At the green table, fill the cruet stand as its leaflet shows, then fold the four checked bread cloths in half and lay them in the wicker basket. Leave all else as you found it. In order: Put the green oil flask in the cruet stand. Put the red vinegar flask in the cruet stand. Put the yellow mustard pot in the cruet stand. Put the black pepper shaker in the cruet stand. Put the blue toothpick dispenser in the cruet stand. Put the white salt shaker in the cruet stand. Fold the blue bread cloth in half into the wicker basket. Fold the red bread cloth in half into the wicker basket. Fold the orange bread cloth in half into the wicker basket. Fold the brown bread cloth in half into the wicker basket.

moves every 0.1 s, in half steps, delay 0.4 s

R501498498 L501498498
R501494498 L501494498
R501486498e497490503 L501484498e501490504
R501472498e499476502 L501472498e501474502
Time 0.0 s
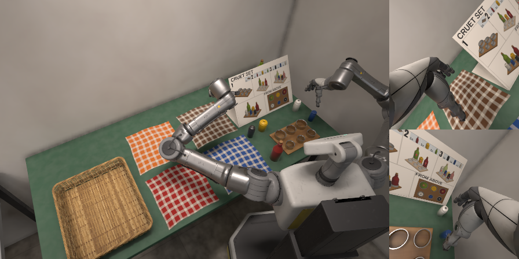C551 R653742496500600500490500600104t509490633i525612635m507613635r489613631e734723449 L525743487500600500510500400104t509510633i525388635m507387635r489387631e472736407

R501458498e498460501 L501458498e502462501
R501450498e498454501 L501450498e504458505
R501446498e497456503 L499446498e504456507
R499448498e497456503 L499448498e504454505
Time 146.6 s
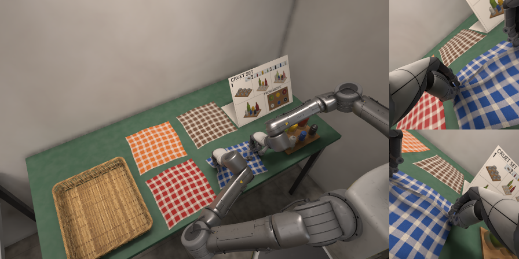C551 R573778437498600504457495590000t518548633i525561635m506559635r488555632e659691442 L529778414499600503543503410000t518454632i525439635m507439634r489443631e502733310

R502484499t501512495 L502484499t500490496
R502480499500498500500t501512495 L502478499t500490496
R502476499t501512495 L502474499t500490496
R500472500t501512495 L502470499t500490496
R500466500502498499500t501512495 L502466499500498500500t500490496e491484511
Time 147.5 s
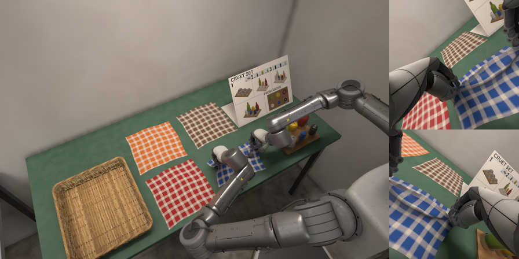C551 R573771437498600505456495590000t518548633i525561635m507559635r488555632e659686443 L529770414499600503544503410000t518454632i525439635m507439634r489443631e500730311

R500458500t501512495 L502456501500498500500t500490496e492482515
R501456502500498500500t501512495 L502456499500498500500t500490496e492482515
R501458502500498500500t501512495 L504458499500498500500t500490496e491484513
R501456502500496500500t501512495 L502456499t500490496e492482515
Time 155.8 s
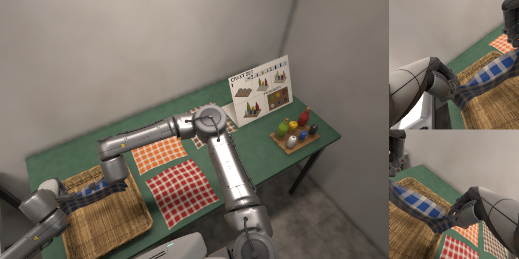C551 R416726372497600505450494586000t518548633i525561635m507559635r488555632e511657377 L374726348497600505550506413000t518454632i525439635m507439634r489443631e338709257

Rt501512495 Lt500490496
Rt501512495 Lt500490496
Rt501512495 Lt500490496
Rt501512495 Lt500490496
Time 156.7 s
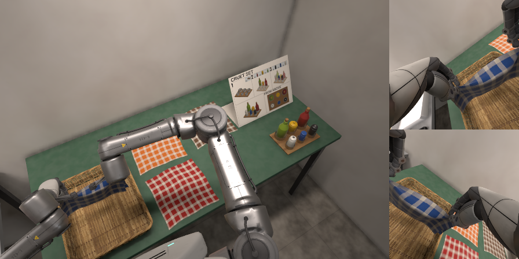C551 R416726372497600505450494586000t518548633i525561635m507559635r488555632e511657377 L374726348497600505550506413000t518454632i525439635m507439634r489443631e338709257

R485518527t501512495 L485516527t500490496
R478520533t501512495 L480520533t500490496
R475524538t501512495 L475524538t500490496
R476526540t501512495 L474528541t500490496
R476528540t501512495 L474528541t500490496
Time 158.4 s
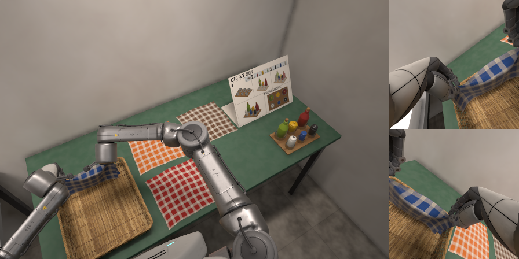C551 R397746402498600504450495586000t518548633i525561635m507559635r488555632e496676373 L354746377498600504550505413000t518454632i525439635m507439634r489443631e344717269

R496504509t501512495 L496504509t500490496
Rt501512495 Lt500490496
Rt501512495 Lt500490496
Rt501512495 Lt500490496
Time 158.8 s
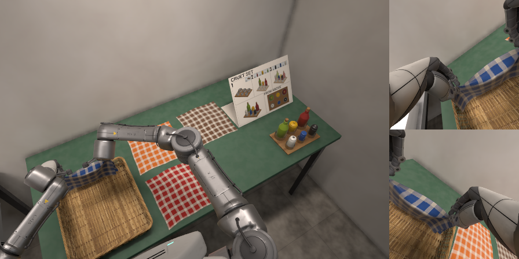C551 R393750407498600505449495586000t518548633i525561635m507559635r488555632e492679371 L350750382497600504550505413000t518454632i525439635m507439634r489443631e346718272

Rt501512495 Lt500490496
Rt501512495 Lt500490496
Rt501512495 Lt500490496
Rt501512495 Lt500490496
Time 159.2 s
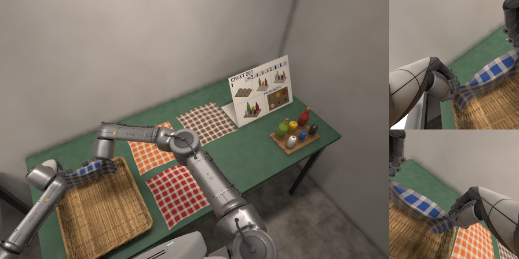C551 R392750408497600505450495586000t518548633i525561635m507559635r488555632e491680370 L349750383497600505550506413000t518454632i525439635m507439634r489443631e346717272

Rt501512495 Lt500490496
Rt501512495 Lt500490496
Rt501512495 Lt500490496
Rt501512495 Lt500490496
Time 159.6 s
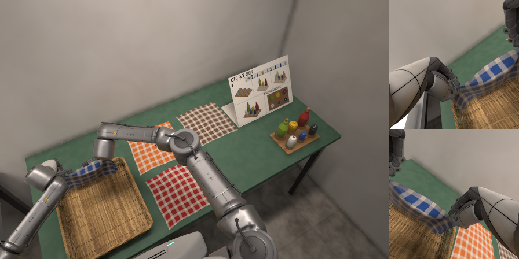C551 R392750408497600505450494586000t518548633i525561635m507559635r488555632e491680370 L349750383497600505550506413000t518454632i525439635m507439634r489443631e345717272

Rt501512495 Lt500490496
Rt501512495 Lt500490496
Rt501512495 Lt500490496
R503500497t501512495 L503500497t500490496
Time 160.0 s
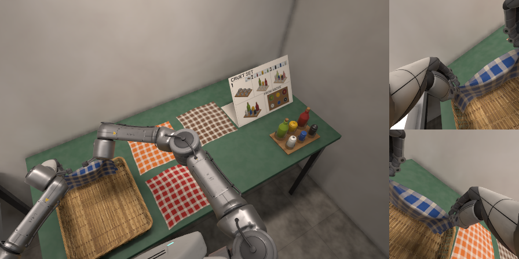C551 R392750408497600505450494586000t518548633i525561635m507559635r488555632e491680370 L349750383497600505550506413000t518454632i525439635m507439634r489443631e345717272

R505506495t501512495 L503506495t500490496
R506512492t501512495 L505512495t500490496
R507516490t501512495 L508518492t500490496
R509520489501502502500t501512495 L509520489t500490496
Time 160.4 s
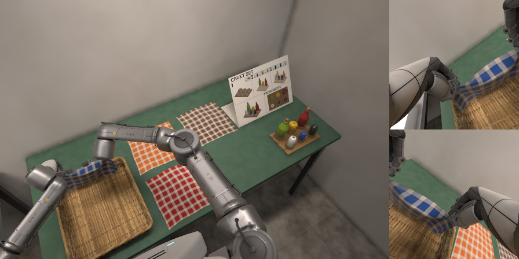C551 R392751408497600505450494586000t518548633i525561635m507559635r488555632e491680370 L349750383497600505550506413000t518454632i525439635m507439634r489443631e346717272

R509522487t501512495 L509520487502500501500t500490496
R510520485t501512495 L509520487t500490496
R512518482502500501500t501512495 L512520484502500501500t500490496
R512516482t501512495 L512516482t500490496
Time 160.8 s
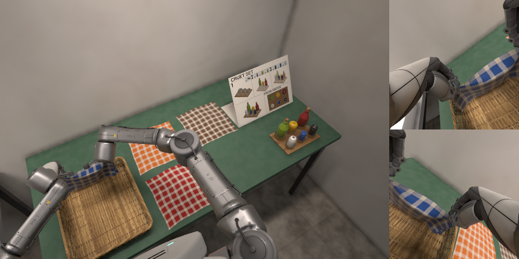C551 R393754407497600505450494586000t518548633i525561635m507559635r488555632e492681371 L350754382497600505550506413000t518454632i525439635m507439634r489443631e346720271

R514516482505500503500t501512495 L513516480503500503500t500490496
R515514479t501512495 L513514480505500503500t500490496
R515514479502500501500t501512495 L512514478t500490496
R512514478502500501500t501512495 L513512480502500501500t500490496
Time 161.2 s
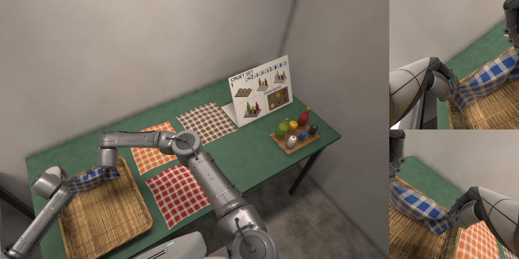C551 R395759404496600506450493587000t518548633i525561635m507559635r488555632e493683371 L352759379496600506550507414000t518454632i525439635m507439634r489443631e347723267

R512514478504500501500t501512495 L513514480503500503500t500490496
R513512480504500501500t501512495 L515514479505500503500t500490496
R514510482502500501500t501512495 L514512482t500490496
R510508485502500501500t501512495 L508508485502500501500t500490496
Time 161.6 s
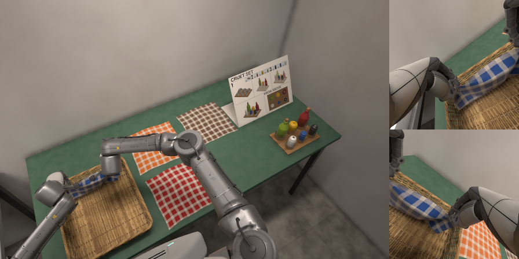C551 R397762400494599509451490586000t518548633i525561635m507559635r488555632e495683372 L354762375495599509550511414000t518454632i525439635m507439634r489443631e347726262

R508504492t501512495 L506504492t500490496
Rt501512495 Lt500490496
Rt501512495 Lt500490496
Rt501512495 Lt500490496
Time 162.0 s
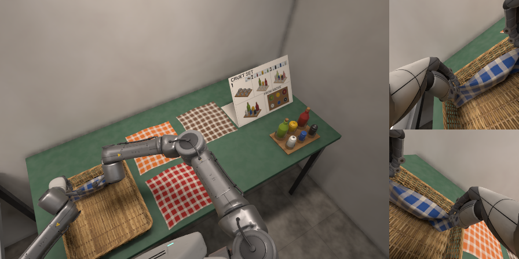C551 R399765396494599512451487586000t518548633i525561635m507559635r488555632e496684373 L356765372493599512549513414000t518454632i525439635m507439634r489443631e348729258

Rt501512495 Lt500490496
Rt501512495 Lt500490496
R505500495501500502500t501512495 L505500495t500490496
R507506490503500503500t501512495 L507506490502500501500t500490496
R512512484t501512495 L512512482503500503500t500490496
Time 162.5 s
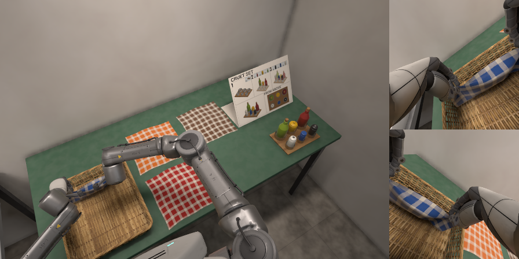C551 R399765396494599512451487586000t518548633i525561635m507559635r488555632e496684373 L356766371493599512549514414000t518454632i525439635m507439634r489443631e348729258

R515516479505500503500t501512495 L514516477505500503500t500490496e505512480
R514520477505500503500t501512495e506522500 L514518475505500503500t500490496e504512478
R514520475505500503500t501512495 L514520475505500503500t500490496
R516520477505500503500t501512495 L514520477505500503500t500490496
R516520477505500503500t501512495 L514520477505500503500t500490496
